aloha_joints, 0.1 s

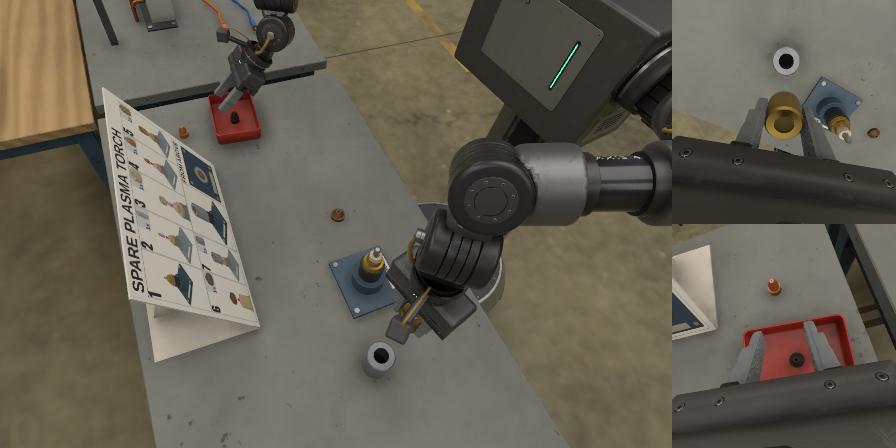R joints 91 52 -105 104 -53 -39 -37, 641 -383 935, 65 -13 -75, -19 -98 0, 46. L joints 118 27 -125 80 -73 28 147, 602 304 1048, 0 0 -100, 13 -99 0, 37. Torso joints 738. Camera 849 408 1629, -33 -43 -84, -86 50 8
[2.056, 0.475, -2.182, 1.401, -1.276, 0.482, 2.569, 0.34, 1.584, 0.909, -1.829, 1.810, -0.920, -0.675, -0.642, 0.41, 0.738]

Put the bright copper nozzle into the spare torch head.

[2.058, 0.476, -2.181, 1.402, -1.277, 0.482, 2.570, 0.00, 1.554, 0.837, -1.817, 1.635, -0.843, -0.621, -0.743, 0.41, 0.738]
